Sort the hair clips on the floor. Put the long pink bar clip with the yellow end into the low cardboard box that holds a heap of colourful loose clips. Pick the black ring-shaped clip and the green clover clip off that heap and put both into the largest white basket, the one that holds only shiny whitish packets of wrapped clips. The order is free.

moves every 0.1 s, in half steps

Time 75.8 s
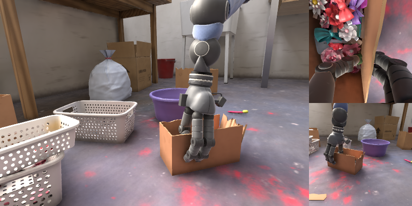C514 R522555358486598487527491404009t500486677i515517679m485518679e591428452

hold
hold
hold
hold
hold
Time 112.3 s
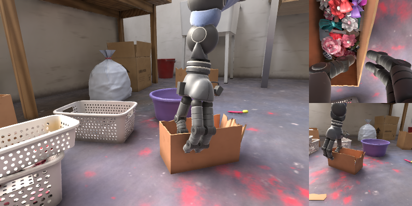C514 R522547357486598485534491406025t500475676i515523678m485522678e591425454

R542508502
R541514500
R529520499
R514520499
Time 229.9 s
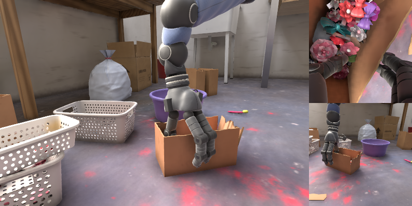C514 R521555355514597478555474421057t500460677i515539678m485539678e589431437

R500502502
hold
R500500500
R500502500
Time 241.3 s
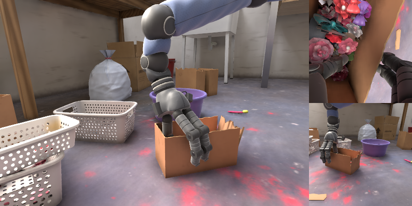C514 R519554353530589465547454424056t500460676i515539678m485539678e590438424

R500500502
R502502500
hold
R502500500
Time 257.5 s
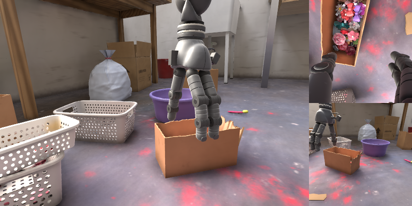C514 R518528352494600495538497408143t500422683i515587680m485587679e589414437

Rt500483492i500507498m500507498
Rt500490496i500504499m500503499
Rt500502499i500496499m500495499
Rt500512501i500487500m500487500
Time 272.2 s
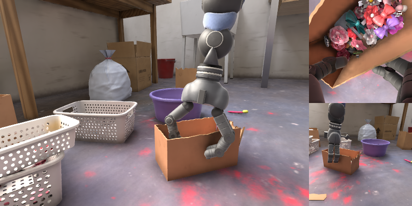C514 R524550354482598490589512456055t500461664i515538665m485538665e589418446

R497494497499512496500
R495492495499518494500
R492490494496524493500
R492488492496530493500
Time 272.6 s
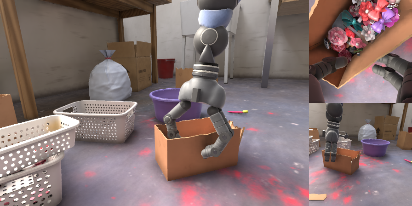C514 R522549353485598490581507442055t500461664i515538665m485538665e589420445

R489488490496532493500
R488488493498532490500
R490488492496530491500
R490488492496530493500
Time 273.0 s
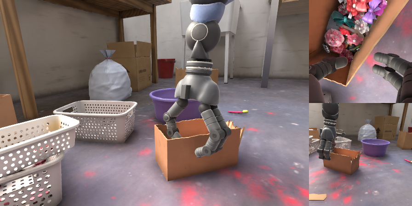C514 R520547351489599490565499424055t500461664i515538665m485538665e589422441

R488488493498532492500e500508475
R490488492498532490500
R489486490496532491500
R490490492496530491500
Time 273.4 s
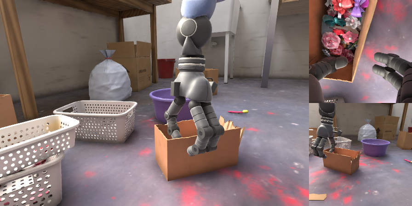C514 R518545349494599489544493411055t500461664i515538665m485538665e589424437

R490488492496528493500
R492490494499524494500
R495492497499518496500
R499496496500510498500
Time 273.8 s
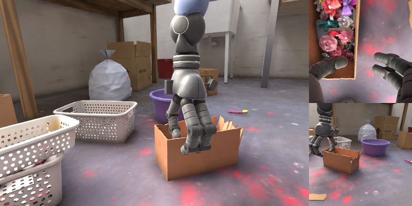C514 R516544348496599488529490405055t500461664i515538665m485538665e589426435

R500496498
hold
hold
R506498501500492502500t500495509i500504510m500504510
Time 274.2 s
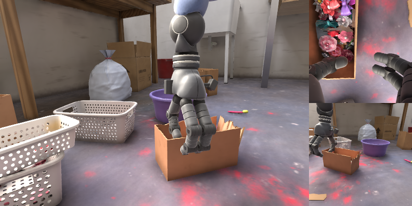C514 R516544347496599488529490405055t500461664i515538665m485538666e589426434

R513500503500482502500t500493511
R517502504501474504500
R521502503499468504500i500504504m500504504
R524502505501468506500i500503502
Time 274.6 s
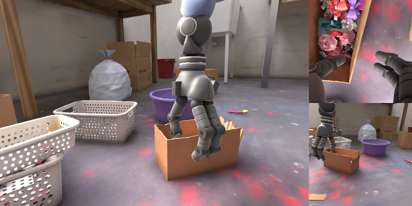C514 R520545348496599488549491413068t500454675i515544676m485544676e589425438

R524504506501468506500
R523504503501466504500e503488512
R521504503501468504500t500499500
R519502502501474504500
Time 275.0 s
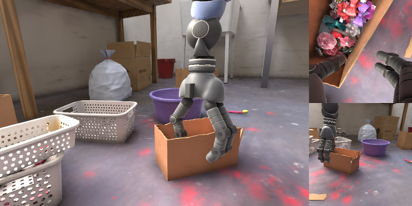C514 R525546349495599488569495428070t500453675i515545677m485546677e589422441

R517506504501480504500
R513508501500484502500
R510510500500488502500
R508510498500492502500
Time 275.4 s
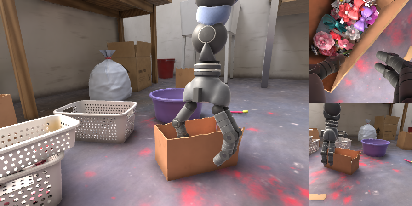C514 R528549349494599488577497436070t500453675i515545677m485546677e589422443

R508510500500492500500
hold
hold
hold
R502498500
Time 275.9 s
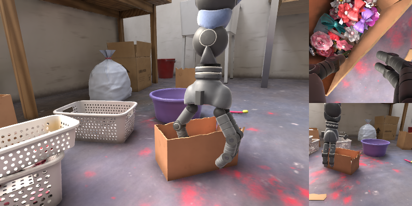C514 R528550349495599488578496438070t500453675i515545677m485546677e589423443

R503502497
R505504495
R503502497
R500500500
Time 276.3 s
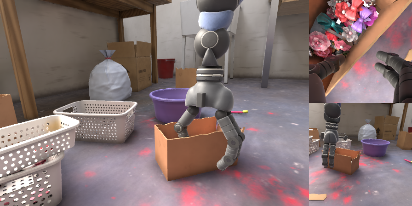C514 R529551348495599488578496438070t500453675i515545677m485546677e589423442

hold
R500500500
hold
R500500500
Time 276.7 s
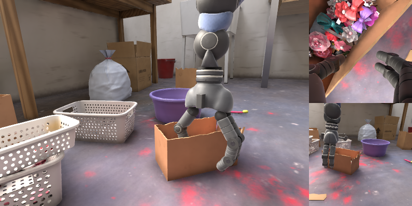C514 R529552349495599488578496438070t500453675i515545677m485546677e589424442

hold
R502500500
hold
R500500500
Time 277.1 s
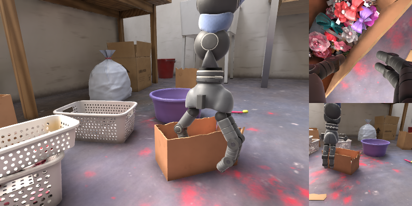C514 R529552348495599488578496438070t500453675i515545677m485546677e589424442

R500496500t500500501
hold
hold
hold
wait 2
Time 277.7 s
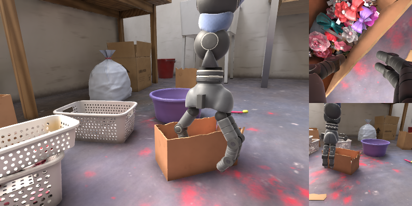C514 R529552349495599488578496438070t500453676i515545677m485546677e589424442

hold
R500500500
Rt500500499
R500500502
hold
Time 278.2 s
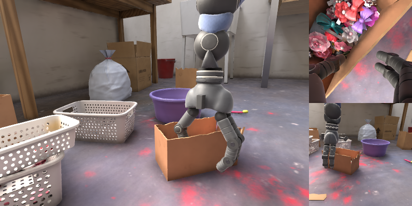C514 R529553349495599488578496438070t500453675i515545677m485546677e589424442

R499498502
R499498502
R499498502
R499500502
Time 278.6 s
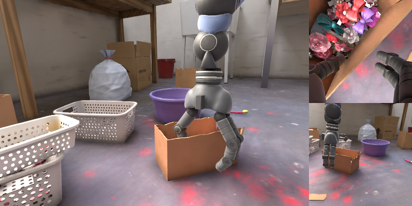C514 R529553349495599488578496438070t500453675i515545677m485546677e589424442

R497500503t500499501
hold
R496498501
R496500501
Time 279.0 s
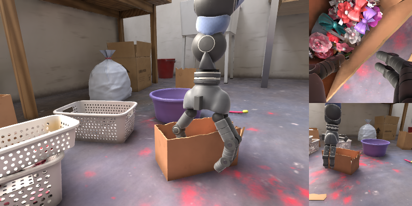C514 R528553350495599488578496438071t500452676i515545677m485546677e589425442

R496500501
R498500500
hold
hold
hold
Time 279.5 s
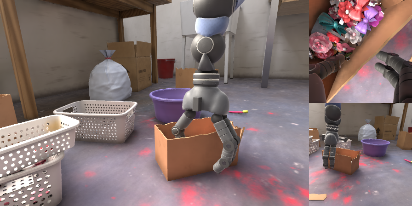C514 R528554350495599488578496438071t500452676i515545677m485546677e589425442

R499484502500500502500
R499474502t500504495i500496494m500496494
R501474504496498501500t500502500i500499500m500499500
R507484504492494500500t500505500i500497500m500497500
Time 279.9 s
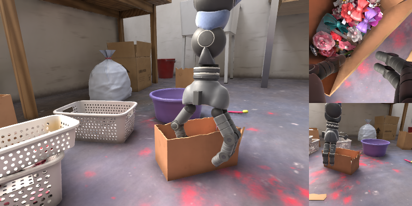C514 R527550350494599487579496438065t500455673i515542673m485543674e589423445

R516494508485488499500t500502496i500500498m500499498
R521498511481484498500t500503498i500497498m500497498
R523500511479484499500t500504498i500496498m500496498
R523500509479484499500t500499498i500501500m500502500
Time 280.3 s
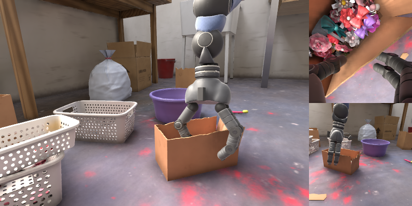C514 R532550352497597474585489448060t500458672i515541673m485541673e591425457

R519502510483486498500t500501499i500499500m500500499
R512500507489492498500t500498498i500501497m500501497
R505498503494496499500t500499500i500500499m500500499
Rt500503499i500498499m500498500
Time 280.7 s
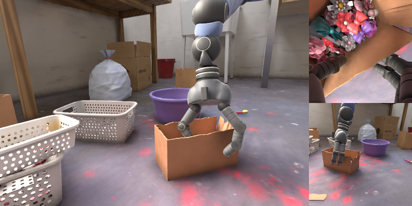C514 R534550353500594466588484455060t500458670i515540671m485541671e593427465

Rt500500499i500501500m500501500
Rt500503499i500499499m500498499
Rt500504499i500497499m500497498
R500498500t500498499i500501498m500501498
Ri500502499
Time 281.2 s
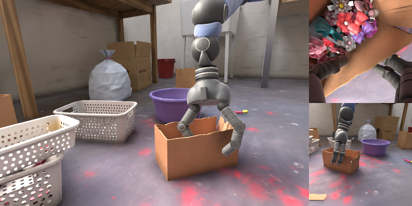C514 R534551353500594465588483455056t500460669i515539670m485539670e593427465

R501498498
Rm500501500
hold
hold
R500500500
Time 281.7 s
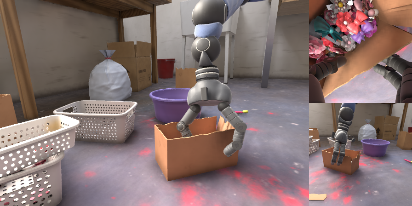C514 R535551353500594465588484455061t500458668i515541670m485541670e593427465

R501504498
R501506498
R501506498
R498502499
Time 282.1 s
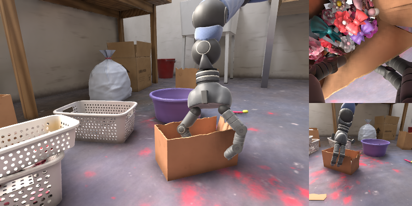C514 R535553352500594465588483455061t500458668i515541670m485541670e593428464

R495500497
R493498498
R491496498
R492496500
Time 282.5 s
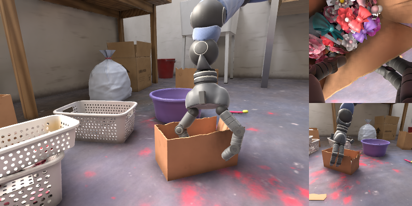C514 R533553352500594465588483455061t500458668i515541670m485541670e593429463

R494496501
R494498501
R492498502
R493498504
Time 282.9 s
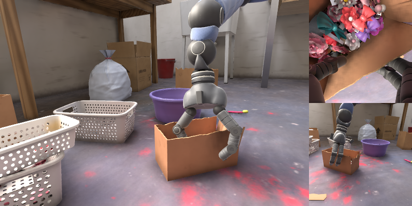C514 R531553352500594465588484455060t500458668i515541670m485541670e593429462

R493498504
R493498504t500499501
R493498504t500498501
R495498503
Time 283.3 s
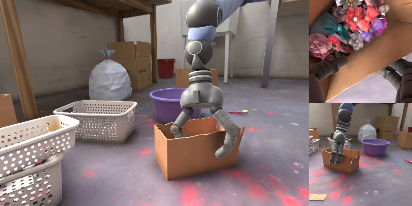C514 R530552353500594465588484455059t500460668i515541670m485541670e593429462

Rt500496501
hold
hold
Rt500495502
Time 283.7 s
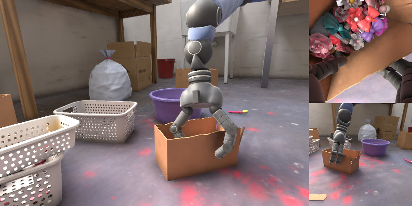C514 R530552353500594465588484455059t500459668i515541670m485541670e593429462

hold
R502496500t500495502
R502492500t500495502
R501488498
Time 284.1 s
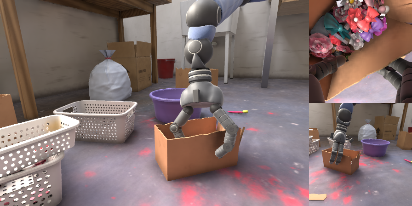C514 R530552353500594465588484455064t500455670i515541670m485541670e593428462

R497484497504502499500t500501499e493488481
R490486494513506501500t500503499
R481490490519510502500
R477500491523514501500t500502499
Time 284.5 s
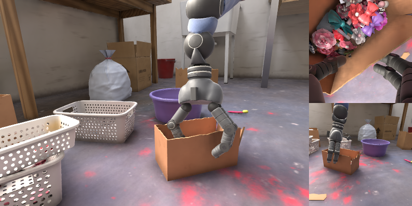C514 R527550352498597475585488449062t500457669i515541670m485541670e591425455

R477500491521512503500
R479498491517510504500
R486498495513508503500
hold
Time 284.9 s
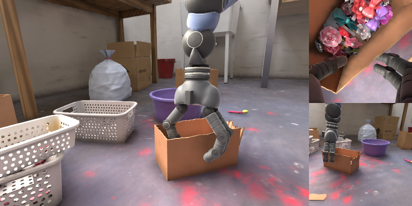C514 R523551351495599486582496442061t500458668i515541670m485541670e589423443

hold
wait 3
R500496500
hold
hold
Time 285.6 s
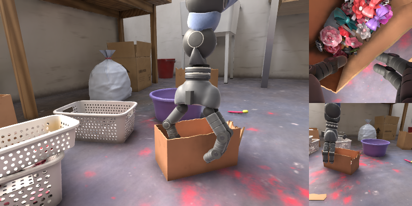C514 R523551351495599486582496442061t500458668i515541670m485541670e589423442

hold
R507502502504500499500t500503496i500498498m500498498
R512506505507500496500t500503500i500498500m500498500
R512508505507500496500t500501499i500497496m500497496
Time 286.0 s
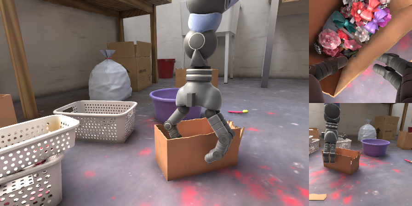C514 R524552352497599489581496442057t500460667i515540669m485540669e589423441

R512508505507500496500t500500501i500499500m500499500
R511508503t500501501i500498500m500498500
R509508502504500499500t500500498i500501500m500501500
R507506502t500501500i500499499m500499499
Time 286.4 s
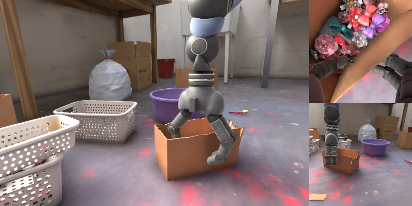C514 R527555353498600492581497442055t500461666i515538668m485538668e589424439

R506504501t500499498i500500497m500500497
R503502503t500500499i500501500m500501500
Rt500503498i500499500m500499500
Rt500500499i500500499m500500499
Rt500499499
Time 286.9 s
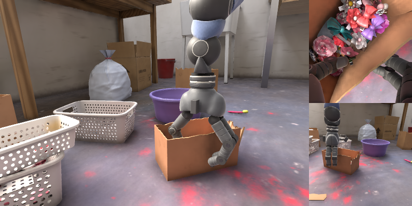C514 R527555353498600493581497442053t500462664i515537666m485537666e589425439

hold
R500500500
R500502500
R502504500
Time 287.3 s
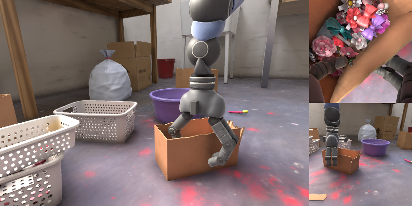C514 R527556353498600493581497442055t500460664i515538665m485538665e589425438

R500502500
R500500500
R500500500
hold
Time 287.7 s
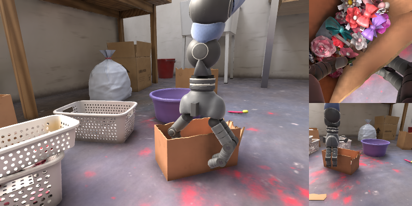C514 R527557353498600493581497442055t500460664i515538665m485538665e589426438

R500500500
R500500500
R502500500
hold
